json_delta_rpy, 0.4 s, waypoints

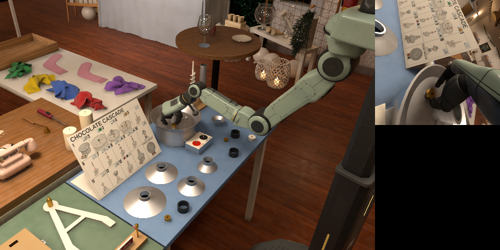R 763 159 119, 26 -22 -94, 64 77 0, 20, tips 17 28 149, 20 80 150, 8 53 89, -13 48 80. Base. Camera -353 1136 1113, 59 -58 -56, -69 -73 3

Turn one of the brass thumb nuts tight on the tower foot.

{"arm": {"position": {"x": -23.1, "y": 16.4, "z": 0.0}, "rotation": {"roll": 0.9, "pitch": 0.3, "yaw": 0.1}, "grip": 0.14, "thumb": {"thumb_x": 4.4, "thumb_y": 4.9, "thumb_z": -1.1}, "index": {"index_x": -0.2, "index_y": 0.5, "index_z": 0.2}, "middle": {"middle_x": -0.2, "middle_y": 0.0, "middle_z": -0.9}, "ring": {"ring_x": 0.0, "ring_y": 0.0, "ring_z": 0.1}}, "base": {"forward": 0.2, "left": 0.0, "turn_left": 0.0}}
